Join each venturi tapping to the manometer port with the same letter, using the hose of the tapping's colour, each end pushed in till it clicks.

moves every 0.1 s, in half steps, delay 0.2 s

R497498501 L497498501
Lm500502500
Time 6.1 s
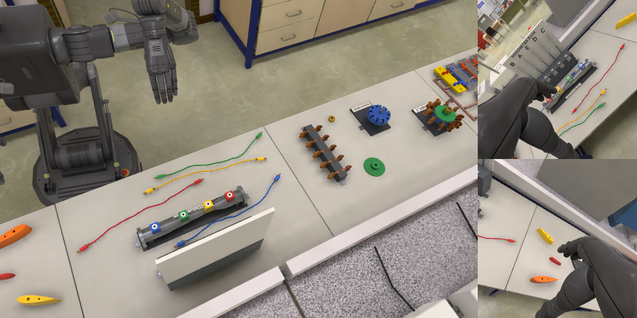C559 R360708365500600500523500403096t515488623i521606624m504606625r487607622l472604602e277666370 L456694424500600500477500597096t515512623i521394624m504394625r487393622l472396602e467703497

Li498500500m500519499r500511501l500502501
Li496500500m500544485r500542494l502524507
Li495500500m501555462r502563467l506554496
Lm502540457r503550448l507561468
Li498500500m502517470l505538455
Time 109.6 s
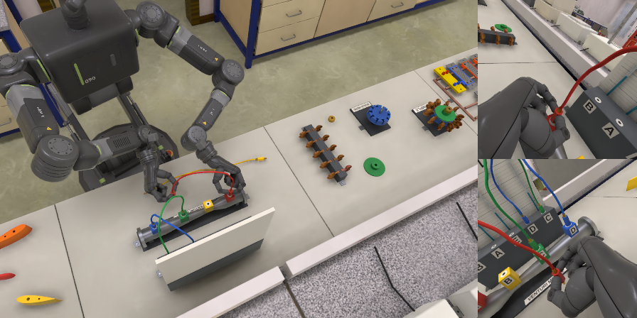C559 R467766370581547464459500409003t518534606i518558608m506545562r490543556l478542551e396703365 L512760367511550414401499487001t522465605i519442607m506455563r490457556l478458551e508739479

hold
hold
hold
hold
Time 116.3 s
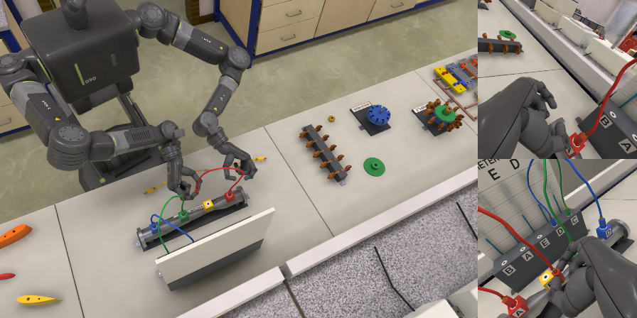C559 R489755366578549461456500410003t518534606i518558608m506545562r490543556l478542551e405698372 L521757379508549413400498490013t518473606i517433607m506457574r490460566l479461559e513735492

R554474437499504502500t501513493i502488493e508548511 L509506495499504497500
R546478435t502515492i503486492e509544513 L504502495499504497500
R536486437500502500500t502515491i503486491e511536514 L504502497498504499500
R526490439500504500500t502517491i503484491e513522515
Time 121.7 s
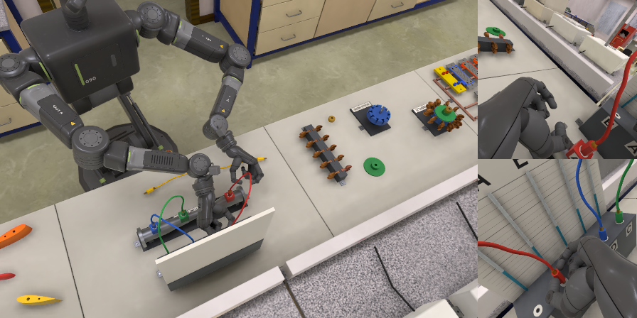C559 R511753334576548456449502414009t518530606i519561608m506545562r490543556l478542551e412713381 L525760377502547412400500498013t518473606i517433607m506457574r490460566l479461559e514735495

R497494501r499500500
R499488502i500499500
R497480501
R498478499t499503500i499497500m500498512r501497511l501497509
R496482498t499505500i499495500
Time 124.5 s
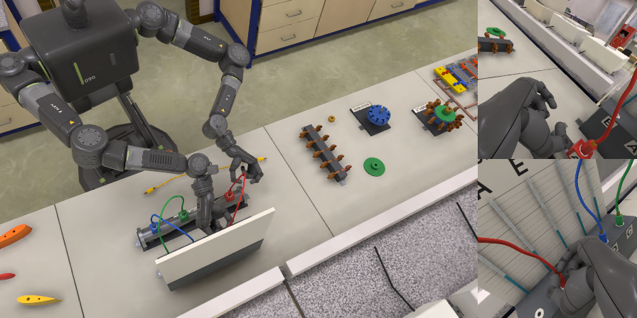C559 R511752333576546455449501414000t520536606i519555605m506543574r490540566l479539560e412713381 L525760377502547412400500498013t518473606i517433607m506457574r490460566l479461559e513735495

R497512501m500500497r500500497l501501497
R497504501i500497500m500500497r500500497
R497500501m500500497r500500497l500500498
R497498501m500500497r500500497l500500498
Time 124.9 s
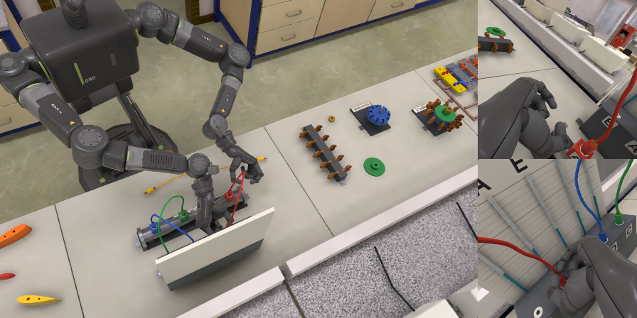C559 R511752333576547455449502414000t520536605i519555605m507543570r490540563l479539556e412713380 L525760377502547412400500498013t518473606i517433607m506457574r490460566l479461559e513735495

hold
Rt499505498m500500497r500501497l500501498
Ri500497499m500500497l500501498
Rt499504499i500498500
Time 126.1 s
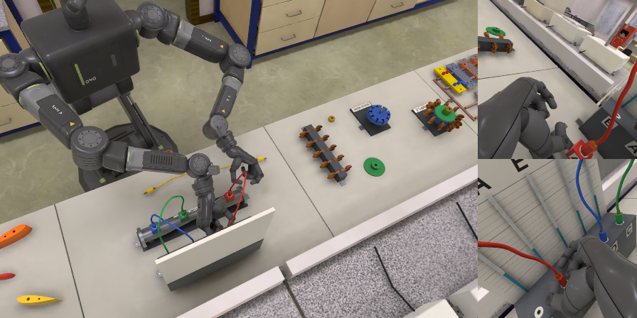C559 R511752333576548456449502414012t518528607i518566608m506543572r490540564l478540556e411712380 L525760377502547412400500498013t518473606i517433607m506457574r490460566l479461559e514735495

Rl500500502
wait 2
R496496500l500499501
R495494502500504500500
R495492502500510500500
R492490507500518500500
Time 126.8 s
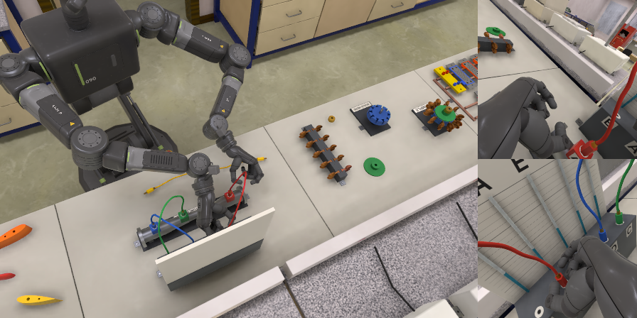C559 R511752333576548456449502414013t517527607i517567608m506543574r490540566l478539560e411712380 L525760377502547412400500498013t518473606i517433607m506457574r490460566l479461559e514735495

R489486515501524498500
R485482524501528498500
R483476527500528500500
R482474529498520504500t500501499i500499499 L498492508501502498500t500499500
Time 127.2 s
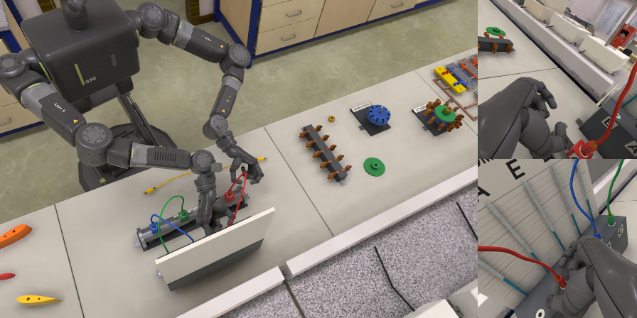C559 R510750334571548448440503420013t517527607i517567608m506543574r490540566l478539560e415712384 L525760377502547412400500498013t518473606i517433607m506457574r490460566l479461559e514735495

R479472526500508509500t501505498i501496498m500500499r500500499l501501498 L499484522505506494500t500495499i500504499m500500499r500500499l500500499
R479472521501494516500t500501499i500499500m500501500r499500500l501500499 L504478530512510488500t500499500i500501500m499500500r500499500l500501500
R481474518503486526500t500504499i500497499m500500499r500500499l500500499 L504480530522516481500t500496499i501504499m500500499r500499499l500500499
R483482518502482534500t501506498i501494498m500500497r500500497l500500497 L505484527526518477500t500500501i500500501m500500501r500500501l500500501
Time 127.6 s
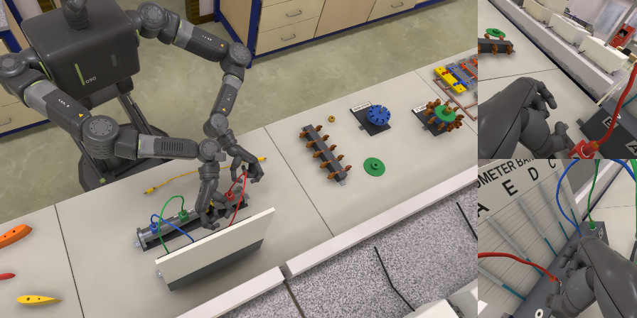C559 R506746339562549439430501429011t517528606i518565607m506543574r490540566l478539560e418710387 L525759378501548412400501499011t518472606i517434607m506457574r490460566l479461559e514734497

R486484520503482537500t500500501i500500501m500500501r500500501l500500501 L506488525527520475500t500499499i500502499m501500500r499500500e514458522
R485488524503482537500t500500501i500500501m500500501r500500501l500500501 L508490526527520475500t500501501i500499501m500500501r500500501
R482490525504482535500t499496502i499503502m500500502r500500502 L508490526527520475500t500501500
R478496529504482535500t500498501m500500501 L508494526527520475500
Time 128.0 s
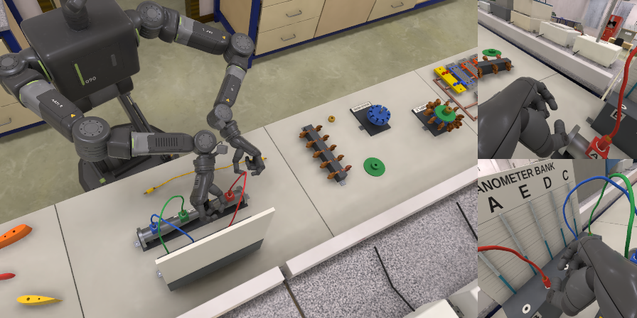C559 R503743343557562446439489422004t518533605i518561606m506543572r490540564l479539558e415705382 L526757384500561421402515512008t518469606i518436607m506457574r490460566l479461559e517727502

R477496531503482537500 L508494526527520475500
R473502534503482537500 L509496528527520475500
R470504537503482537500e490496489 L509496528529520476500
R466510539505480536500e487510485 L510498527529520476500
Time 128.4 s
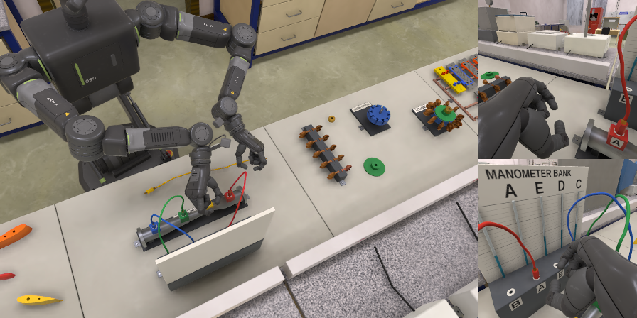C559 R499742349546576454453477415009t517530607i518564608m507543574r490540566l478539559e412700380 L529756390501574433408527529009t518470606i518435608m506457574r490459566l479461560e519720507

R462512540505482536500e487512485 L510498527527520475500
R459516541504482535500e490502489 L510500527527520475500
R456518541503482537500e491496491 L510502527527520475500
R452518542503482537500 L510502527527520475500
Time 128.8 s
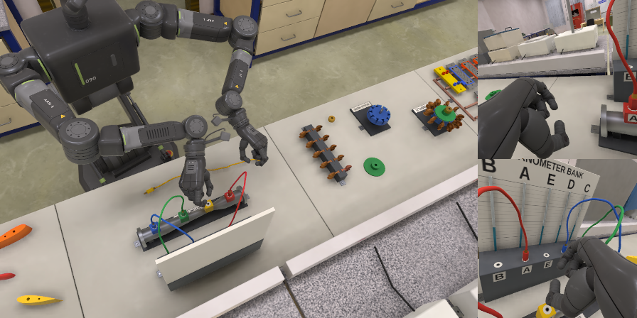C559 R493744357531587462471470409009t517530607i518564608m507543574r490540566l478539559e410700377 L531757396507585448419535547009t518470606i518435608m506457574r490459566l479461560e520715510

R446522541503482537500 L510506527527520475500
R444524540504482535500 L508506526527520475500
R441526537503482537500e492476494 L509506524527520475500e501478507
R439526536505482537500e495464497 L507506523527520475500
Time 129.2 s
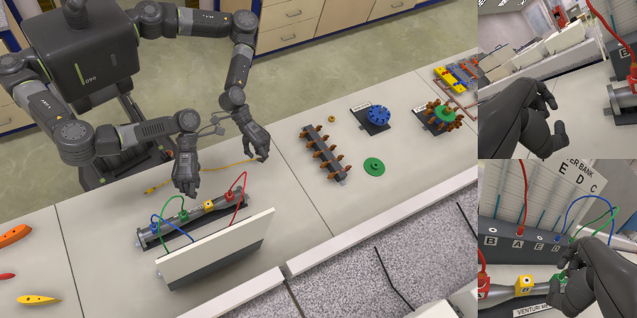C559 R483749365514593466490467406009t517530607i518564608m507543574r490540566l478539559e407699375 L534758401516591463432537564009t518470606i518435608m506457574r490459566l479461560e520711513

R436524532503482537500e496458500 L510506522527520475500
R435526531505482537500e493474497 L507510523529520476500
R435526527503482537500 L508510521527520475500
R434528522505482537500 L506512520527520475500
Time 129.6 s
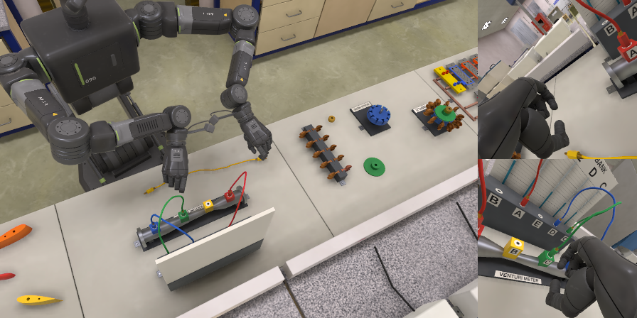C559 R471754373495595469510469405009t517530607i518564608m507543574r490540566l478539559e406693373 L536760407527593477448534578009t518470606i518435608m506457574r490459566l479461560e520708514

R435526521505482537500 L505512518527520475500
R439524518505482536500e497480501 L504510515527518475500
R440522514504482535500e500474504 L503512512527520475500
R447520509503482537500 L501512512527520475500
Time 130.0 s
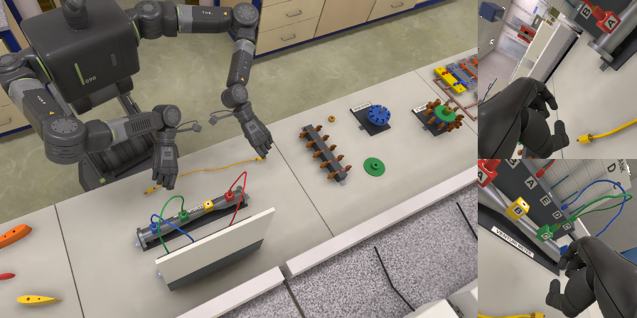C559 R458760377475592469529477407009t517530607i518564608m507543574r490540566l478539559e403692372 L539763411540591489465526590009t518470606i518435608m506457574r490459566l479461560e520706515

R451522506503482537500 L501514512527520475500
R459522503504484535500 L500514509526518477500
R466524502503486528500 L499518506523516480500
R478520501501490521500 L498516504516510485500
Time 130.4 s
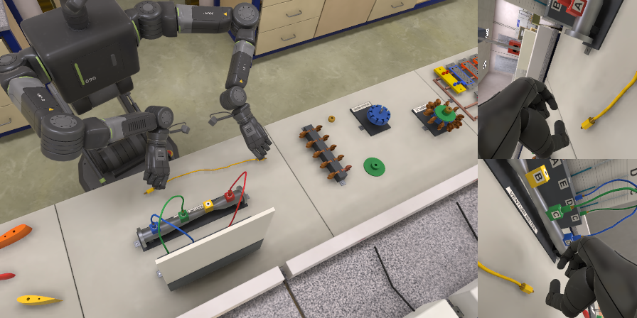C559 R447764379457584467545488411009t517530607i518564608m507543574r490540566l478539559e403688372 L540765414555584499481513597009t518470606i518435608m506457574r490459566l479461560e520705513

R487510500502494510500
L497498501501502498500
R497498501500500500500 L497496501
hold
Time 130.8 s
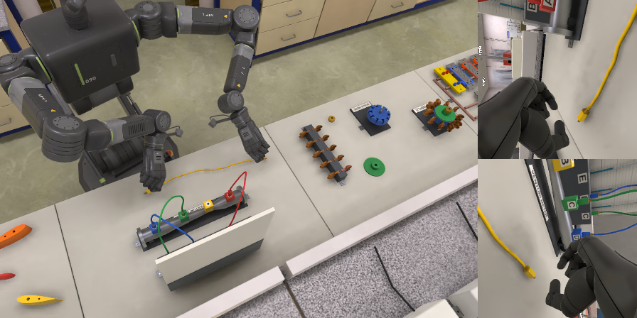C559 R442768379448578464552496415009t517530607i518564608m507543574r490540566l478539559e404690372 L541768415563577504489504599009t518470606i518435608m506457574r490459566l479461560e521706511

hold
R500516500500496500500 L500516500
R501534503501490498500 L503534499
R500546504501486498500 L503546499e500514485
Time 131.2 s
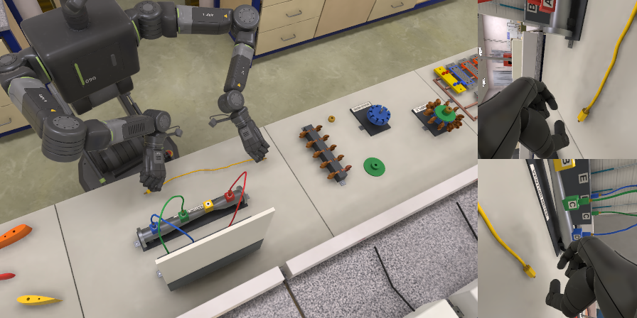C559 R442768379448577464553497415009t517530607i518564608m507543574r490540566l478539559e404690372 L541768415563578503490504599009t518470606i518435608m506457574r490459566l479461560e521705511

R498546504500488500500 L503544499
R499540502500492500500 L500538500
R497534501 L499534502
R498526499e502526501 L497524501
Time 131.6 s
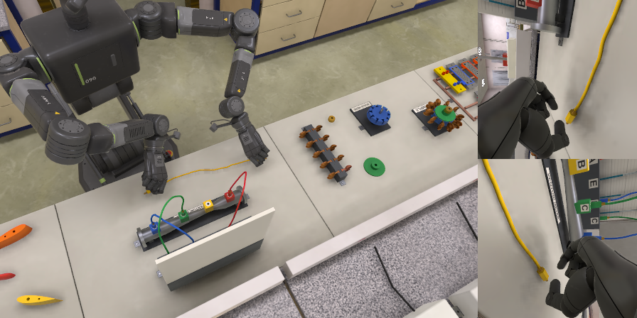C559 R442776380450578461559497419009t517530607i518564608m507543574r490540566l478539559e405694373 L542776414563578503490504599009t518470606i518435608m506457574r490459566l479461560e521708509

R497520501e497530496 L497518501
R497510501 L497508501
L497504501502500501500
hold
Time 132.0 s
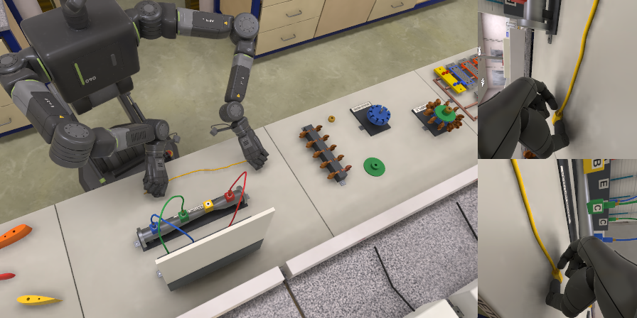C559 R443782380451578460560497420009t517530606i518564608m507543574r490540566l478539559e405699373 L542782415563578503490504599009t517470606i518435608m506457574r490459566l479461560e520711508

Rt501502500i500497500 Lt501498501i500503500
Rt501504500i501495500 Lt501496500i500505500
hold
Ri501495500 Lt501497500i501505500
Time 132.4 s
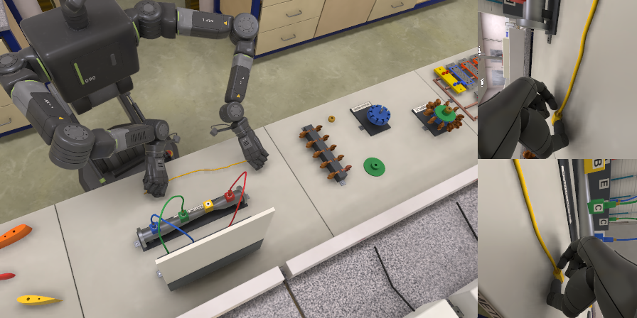C559 R443782380451578460560496420008t516530606i518564608m507543574r490540566l478539559e405700373 L542782415563578504490504599009t517470606i518436608m506457574r490459566l479461560e520711507

Rt501502500i501495500 Li501505500
Rt501500499i500497499 Lt500502500i500501500
Rt501507496i501492495m500500497r500501498l501500498 Lt501496498i501505497m500500498r500500498l500500499
Rt502513493i503487492r500500497 Lt502489495i502511494m500500497r500500497l500500497
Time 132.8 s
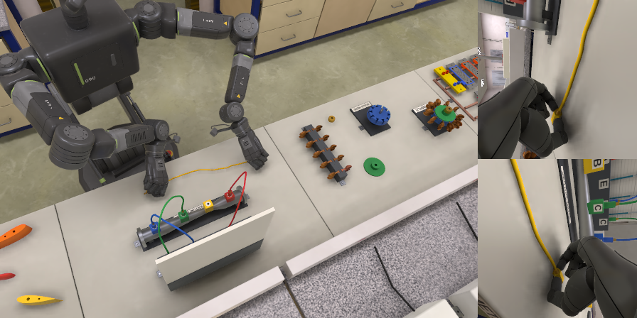C559 R443782380451578460560496420003t517534606i518560608m507543574r490540566l478539559e405700373 L542782414563578503490504599003t517467606i518440608m506457574r490459566l479461560e520711507

Rt502514492i503486492m500500497r500500497l501501497 Lt502485492i503514492m500500497l501500497
Rt502515493i501486493m500500497r500500497 Lm500500497r500500497
Rm500500497r500500497l501500498 Lt502485492i503515492m500500497r500500497l501499498
Rt502515492m500500497r500500497l500500498 Lm500500497l500500498
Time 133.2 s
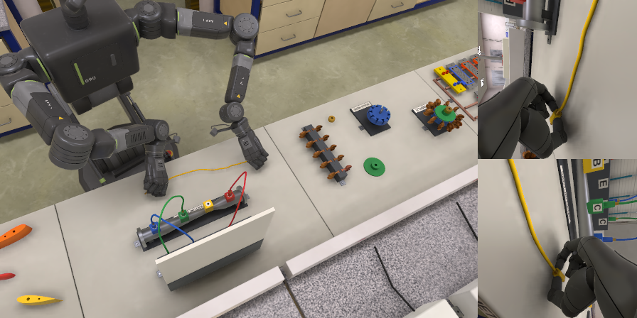C559 R443782380452578460560496420001t517535605i522558606m507543571r490540563l479539557e405700373 L542782414563578503490504599002t517466605i518441607m506457572r490460564l479461557e520711507

Rm500500497r500500497l500500498 Lm500500497r500500497l500500498
Lm500500497l500500498
Rt503515492m500500497r500501497l500501498 Lm500500497r500500497l500499498
hold
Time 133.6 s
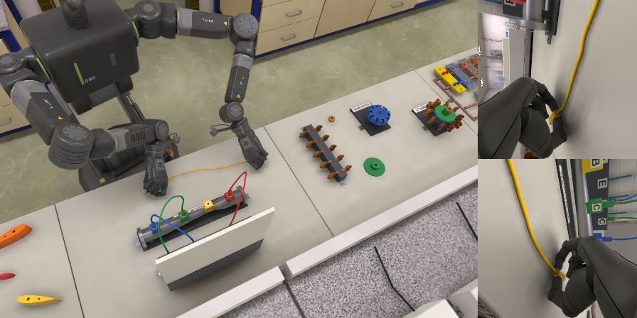C559 R442782379452578460559496420000t517535605i523558606m507543567r490540560l479540554e405700373 L542782414563578503490504599001t517465605i519441607m506457568r490460561l479460555e520711507

Lm500499497r499499498l500499498
Rt503513493m500501499l500501499
Rt501506497i498494497l500500499
Rt500499500i500500501m500500501r500500501l500500501 Lm500499499r500499499l500499499
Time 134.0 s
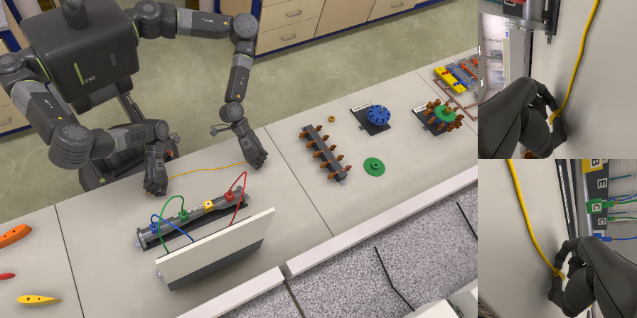C559 R442782379452578460559496420000t517535605i523558606m507543564r490541557l479541552e405700373 L542782414563578503490504599001t517465605i519441607m506456565r490459558l479459552e520711507

Ri501501500
Rt500498499i501502500
Rt500498499i501503500 Lt503485492r500498499
Rt500496500i500506502m500500502r500500501l500499501
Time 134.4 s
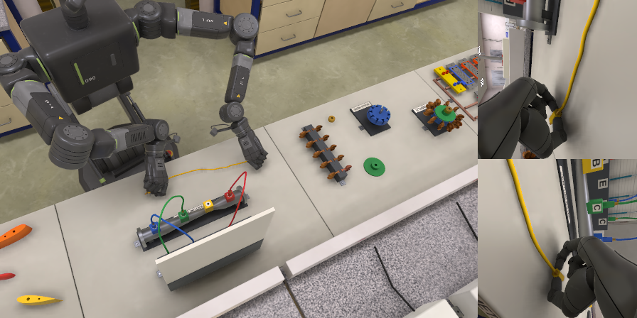C559 R443782380452578460560496420003t517534606i522558606m507544565r491541558l478541552e405700373 L542782414563578503490504599002t517465605i519441607m506455563r490458556l478458551e520711507

Rt500494502i499509503m500499505r500500503l500500502
Rt500495501i495511504m500500506r500500504l501498503
Rt500498500i494510504m500500506l501498503
Rt501499500i495507503l501499503
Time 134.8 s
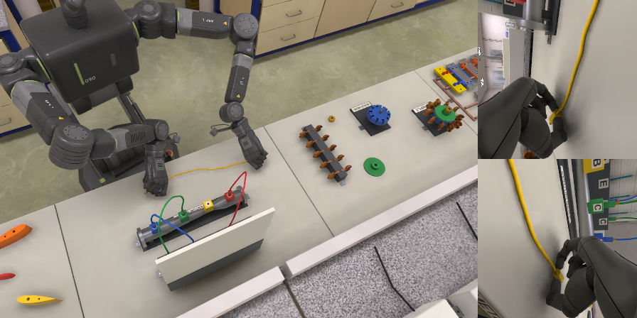C559 R443782380452578460560496420008t517529606i522561605m507543567r491541559l478540554e405700373 L542782414563578503490504599002t517465605i519441607m506455562r490457556l478458551e520711507

R496500498t501499501i495504502r499500502
R496498498t501500501i499500500m500500501r499499504l500500503
R496494498t501503499i501495498m500500499r500500502l500500501
R498492499t501506499i501492497m500500497r500500497l500500498
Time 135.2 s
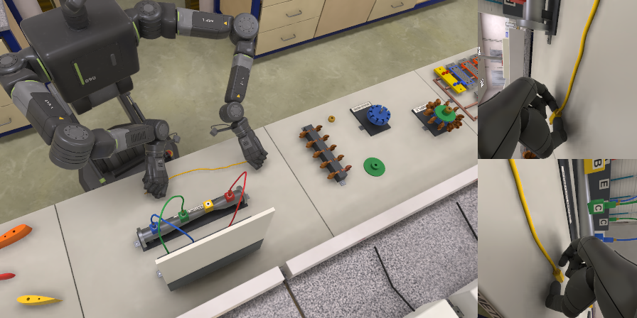C559 R443782380451578460560496420015t517527606i517570608m507543573r490541563l479539557e405700373 L542782414563578503490504599002t517465605i519441607m506455562r490457556l478458551e520711507

R498486499r500500497l501500497
R497480501t500497501i500501501m500500502r500500502l500500502
R497468501r500500502l500500502
R497456501r500500502
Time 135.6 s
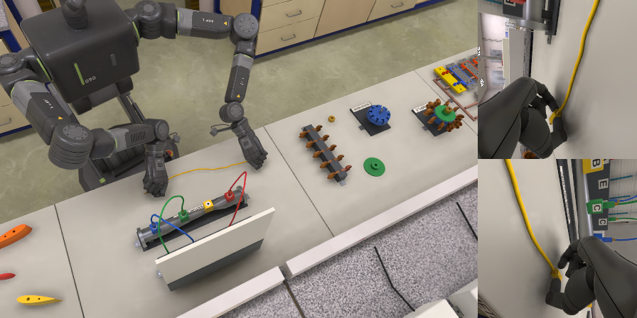C559 R442781380451578460560497420006t518532605i518564606m507543571r490540562l479539556e405698372 L542782414563578503490504599002t517465605i519441607m506455562r490457556l478458551e520711507

R498450499r500500501l500500501
R498454499
R500470500r500500501
R497486501
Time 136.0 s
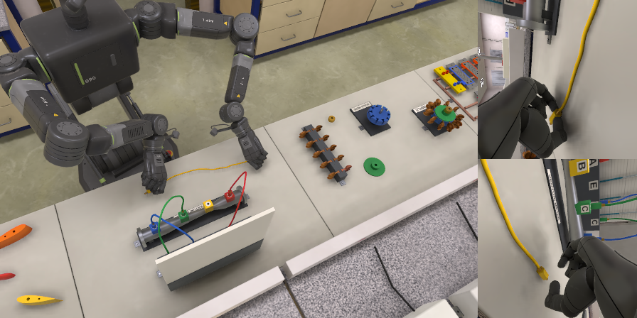C559 R442774380451578460560497420013t517527606i517567608m507543574r490540565l478539559e404694372 L542782414563578503490504599002t517465605i519441607m506455562r490457556l478458551e520711507

hold
hold
hold
hold
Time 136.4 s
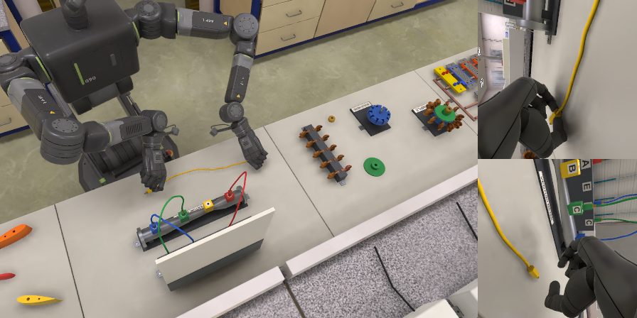C559 R442770380451578460560497420013t517527606i517567608m507543574r490540566l478539560e403691371 L542782414563578503490504599002t517465605i519441607m506455562r490457556l478458551e520711507

hold
R500500500
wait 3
R497514501500494500500
R499530502500490500500t500503499i500497499m500500499r500500499l501500499
R498540504500488500500t500502500i500498500m499500500r500500501l501500500
R499538502498490499500t500503499i500497499r499500500
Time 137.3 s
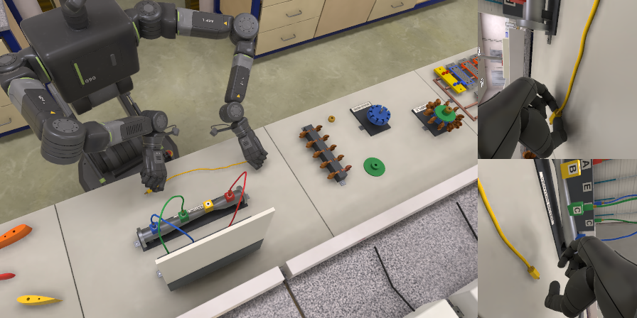C559 R443771380452578460561497421013t517527606i517567608m507543574r490540566l478539560e403692372 L542782414563578503490504599002t517465605i519441607m506455562r490457556l478458551e520711507

R497534501t500506498i501495498m500500498r500500498l500501498
R497528501t500499500i500499500m500500501r501500500l500501500
R497524501t500501500i500497500m500500499r500500499l500500499
R498516499t500497502i499502502m500500502r500500501l500500501
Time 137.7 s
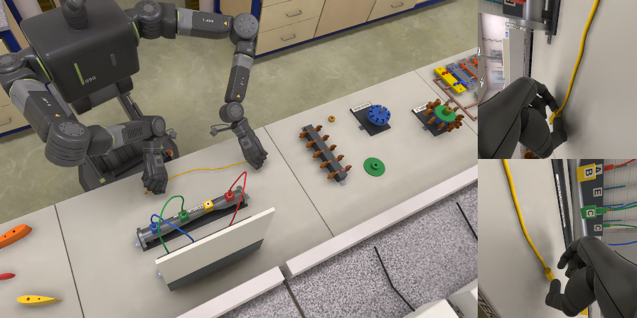C559 R443779380454577456566496425006t517532605i518562606m506543572r490540565l479539558e405697372 L542782414563578503490504599002t517465605i519441607m506455562r490457556l478458551e520711507

R498508499t500499501
Rr500500501
Ri500501500
Rt501504501i501495500
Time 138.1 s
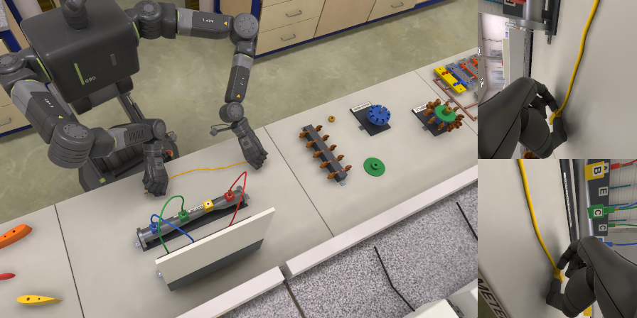C559 R443782380454577456566496425008t517530606i518564608m506543574r490540565l478539559e405698373 L542782414563578503490504599002t517465605i519441607m506455562r490457556l478458551e520711507

hold
hold
Rt500502500i500495500
Rt501503498i501494497m500501499r500500499l500500499
Rt501509494i502489493m500500497r500500497l500500497
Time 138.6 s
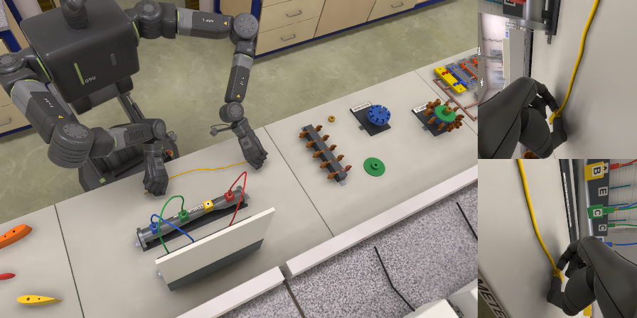C559 R443782380455577456566496425003t517533606i518561608m506543574r490540566l478539559e405698373 L542782414563578503490504599002t517465605i519441607m506455562r490457556l478458551e520711507

R497502501502498501500t502515491i503485490m500500497l501500497
R497502501m500500497r500500497
Rt503515493i503485492m500500497r500500497l501501498
Rt502515493m500500497l501501498
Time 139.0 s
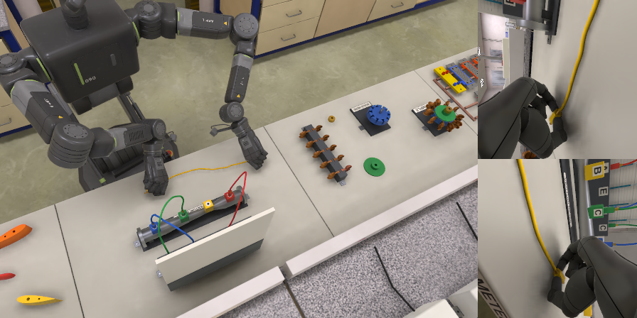C559 R443782380455578456566496425002t517534605i519559607m506543572r490540563l478539557e405698373 L542782414563578504490504599002t517465605i519441607m506455562r490457556l478458551e520711507

Rm500500497r500500497l500500498
Rm500500497l500500498
Rt503515492m500500497r500501497l500500498
R496500500 L498500504
